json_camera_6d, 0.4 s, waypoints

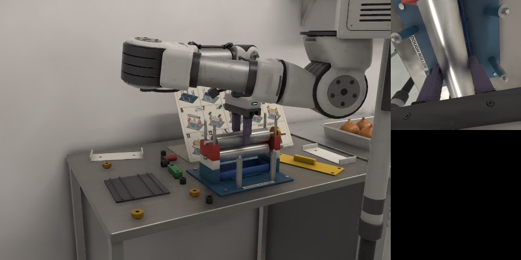R 129 22 1053, 0 97 24, -45 -22 87, 39. Base. Camera 400, 0 -97 -25
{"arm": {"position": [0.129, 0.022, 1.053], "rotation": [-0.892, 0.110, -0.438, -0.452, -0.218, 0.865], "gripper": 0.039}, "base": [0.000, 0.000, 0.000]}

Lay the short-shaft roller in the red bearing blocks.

{"arm": {"position": [0.129, 0.022, 1.053], "rotation": [-0.892, 0.111, -0.438, -0.452, -0.218, 0.865], "gripper": 0.077}, "base": [0.000, 0.000, 0.000]}
